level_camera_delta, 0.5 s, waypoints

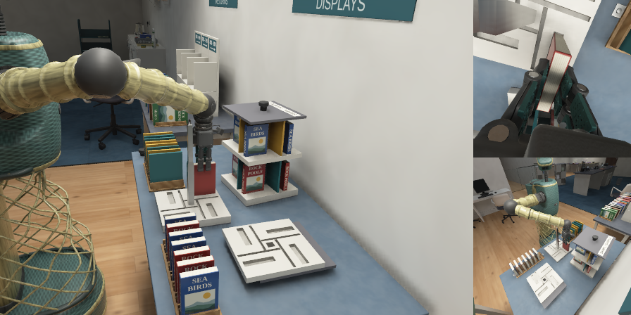R -105 568 1256, 0 100 1, -31 -1 95, 20. Base. Camera 725, 1 39 92, 100 -4 0

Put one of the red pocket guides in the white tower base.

R499508498500500500510 B500500500
